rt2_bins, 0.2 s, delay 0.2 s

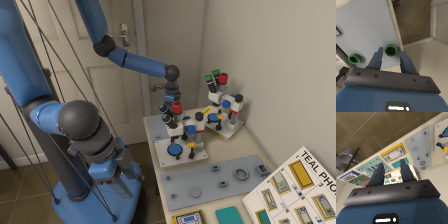R 396 -390 299, 32 0 -95, 0 100 0, 44. L 429 205 46, 0 0 -100, 15 99 0, 49. Base. Camera 543 -684 801, -11 75 -65, 99 14 -1

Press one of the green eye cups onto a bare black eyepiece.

0 128 128 128 128 128 128 136 128 128 128 128 128 128 123 128 128 128
